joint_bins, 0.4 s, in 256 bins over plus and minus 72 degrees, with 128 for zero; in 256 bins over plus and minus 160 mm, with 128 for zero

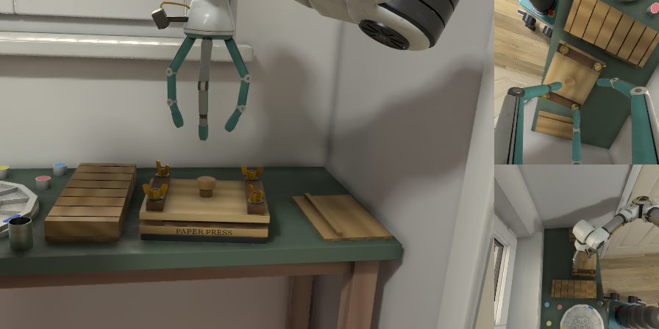R joints 28 58 -38 130 64 -103 54, 432 -293 163, 1 1 -100, 100 1 1, 78, tips 0 -41 200, 47 27 200, -36 20 199. Torso joints 443. Base. Camera -451 -380 380, 95 2 -30, 4 -100 5

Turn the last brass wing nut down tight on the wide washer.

130 129 125 130 129 129 134 107 128 128 128 124 126 128 128 128 128 127 128 128 128
